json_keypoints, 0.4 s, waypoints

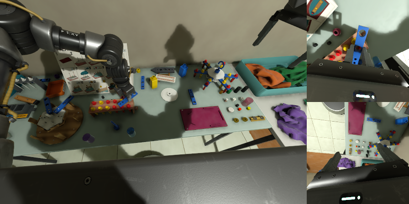R 410 -400 1241, 0 0 -100, 93 37 0, 110. L 482 113 937, 0 0 -100, -75 -66 0, 23. Base. Camera 120 -5 1449, 54 -4 -84, -7 -100 0
{"right": {"points": [409.8, -400.3, 1361.3, 349.9, -424.4, 1241.1, 470.7, -376.4, 1241.6]}, "left": {"points": [481.9, 112.7, 1057.3, 466.0, 98.4, 937.3, 498.2, 127.0, 937.4]}, "base": [0.0, 0.0, 0.000]}

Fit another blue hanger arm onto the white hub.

{"right": {"points": [409.3, -400.3, 1361.9, 349.5, -424.5, 1241.6, 470.3, -376.5, 1242.1]}, "left": {"points": [461.6, 244.5, 1067.3, 457.5, 227.3, 947.3, 464.7, 261.6, 947.3]}, "base": [-0.1, 0.0, -0.001]}
